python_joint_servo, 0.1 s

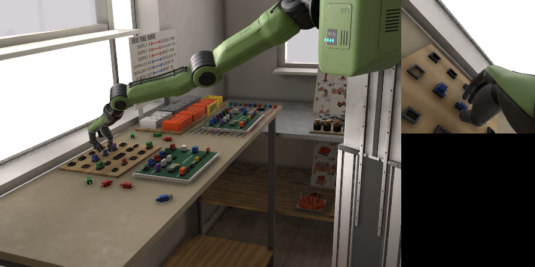R joints 40 41 29 -51 32, 498 -670 37, -20 -13 -97, 53 -85 0, 20, tips 15 29 124, 23 64 125, 7 64 125, -10 40 66. Torso joints 847. Base. Camera 1061 755 545, -54 -79 -30, -82 57 -4
arm.servo_j([0.691, 0.716, 0.506, -0.883, 0.551])
arm.gripper.move(0.020)
arm.move_thumb(0.015, 0.029, 0.124)
arm.move_index(0.023, 0.064, 0.125)
arm.move_middle(0.007, 0.064, 0.125)
arm.move_ring(-0.010, 0.040, 0.066)
torso.move(0.847)
base.move(0.000, 0.000, 0.000)

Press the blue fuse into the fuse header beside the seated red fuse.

arm.servo_j([0.714, 0.710, 0.445, -0.833, 0.538])
arm.move_thumb(0.015, 0.028, 0.124)
